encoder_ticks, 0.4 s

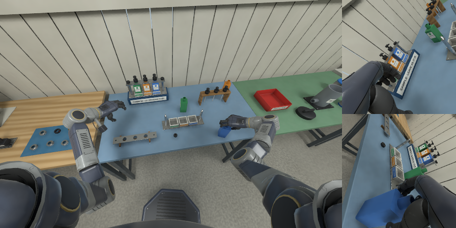R joints 24 40 27 40 31 -90 -130, 550 -341 102, 34 10 -94, 20 96 18, 58, tips 15 9 124, 23 82 126, 7 83 125, -10 40 66, -21 39 60. L joints 43 18 -11 91 49 -75 -65, 527 328 225, 34 -3 -94, -80 52 -31, 70, tips 15 -5 124, 21 -89 126, 4 -90 125, -12 -90 122, -28 -92 108. Torso joints 744. Base. Camera 108 4 798, 60 3 -80, 5 -100 0
2318,2508,2358,2505,2405,1020,574,58,15,9,124,23,82,126,7,83,125,-10,40,66,-21,39,60,2541,2254,1918,3080,2602,1199,1312,70,15,-5,124,21,-89,126,4,-90,125,-12,-90,122,-28,-92,108,744,0,0,2048

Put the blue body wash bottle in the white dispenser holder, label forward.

2320,2510,2357,2491,2404,1030,567,34,15,18,124,24,74,126,7,76,125,-10,41,66,-21,39,59,2541,2255,1918,3081,2602,1199,1313,70,15,-4,124,21,-89,126,4,-90,125,-13,-90,122,-28,-92,109,744,0,0,2048
